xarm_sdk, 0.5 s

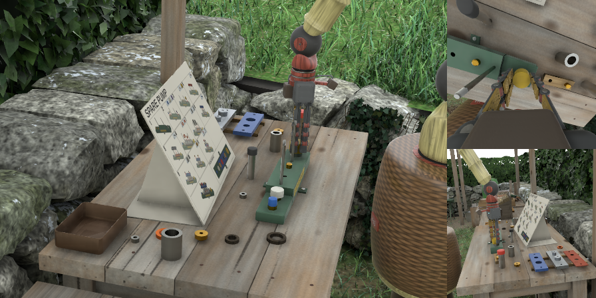R 377 -211 75, 0 0 -100, 3 -100 0, 40. Base. Camera 751 1636 804, -9 -92 -38, -100 8 5
arm.set_servo_cartesian([377.2, -210.6, 74.6, -179.9, 0.0, 1.4])
arm.set_gripper_position(256)
base.move(0.0, 0.0, 0.0)

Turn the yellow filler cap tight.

arm.set_servo_cartesian([374.2, -208.8, 74.8, -179.9, -0.3, -62.2])
arm.set_gripper_position(206)
base.move(-0.1, 0.1, 0.0)
